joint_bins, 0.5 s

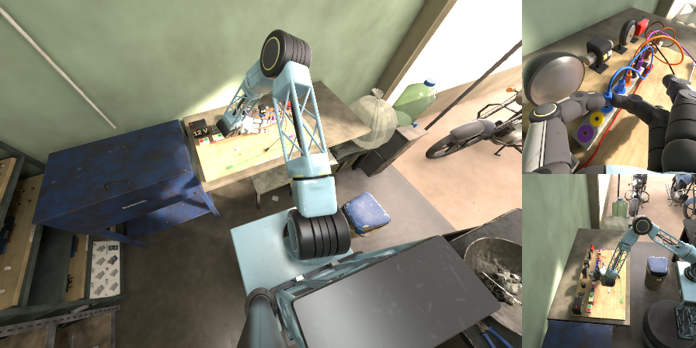R joints 12 58 30 105 67 -74 55, 828 -68 73, 52 -70 -49, -79 -61 4, 6, tips 0 -18 157, 30 93 176, 0 11 160, -30 93 177. Torso joints 554. Camera 4 181 850, 48 -17 -86, -33 -94 0

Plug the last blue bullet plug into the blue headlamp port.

127 131 127 127 127 128 129 0 128 128 128 128 128 128 128 128 128 128 128 128 128
